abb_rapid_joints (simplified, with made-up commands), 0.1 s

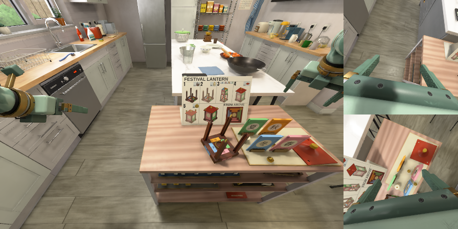R joints 114 68 -92 87 114 -118 -73, 532 -512 316, 24 -30 -92, -78 -63 0, 110. L joints 29 80 -4 133 94 -94 -107, 466 373 293, 67 -1 -74, 0 -100 1, 110. Torso joints 316. Base. Head 0 43. Camera 158 2 558, 74 0 -68, 0 -100 0
T_ROB_R: MoveAbsJ [114.4,67.9,-91.6,87.4,113.6,-117.7,-72.7], v10, fine, tool0;
T_ROB_R: g_MoveTo 110.0;
T_ROB_L: MoveAbsJ [28.5,79.6,-3.7,133.2,93.6,-94.1,-107.4], v10, fine, tool0;
T_ROB_L: g_MoveTo 110.0;
Set_torso [315.9];
Set_base [0.0,0.0,0.0];
Set_head [0.1,42.6];

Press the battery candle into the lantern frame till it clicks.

T_ROB_R: MoveAbsJ [114.3,68.2,-91.5,87.4,113.5,-117.5,-73.0], v150, fine, tool0;
T_ROB_L: MoveAbsJ [29.4,79.5,-4.3,133.5,93.7,-94.6,-106.8], v150, fine, tool0;
Set_base [5.6,15.3,0.0];
